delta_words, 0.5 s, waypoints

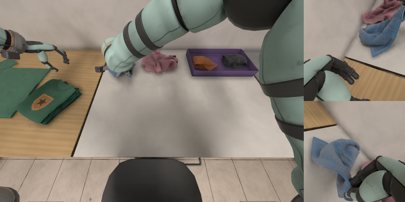R -109 342 368, 0 100 9, -3 -9 100, 0, tips 11 33 104, 19 40 105, 4 41 105. L -384 286 354, 1 100 0, -41 1 -91, 40, tips 13 -13 104, 18 -65 105, 3 -65 105. Base. Head 0 45. Camera 1262, 0 85 52, 100 0 0

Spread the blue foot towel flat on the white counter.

R right 21 near 72 tipaway 0t508540473i495473483m501485491 L right 0 tipaway 0 open 1t500500500i500500500m500500500 B500500500 E496503
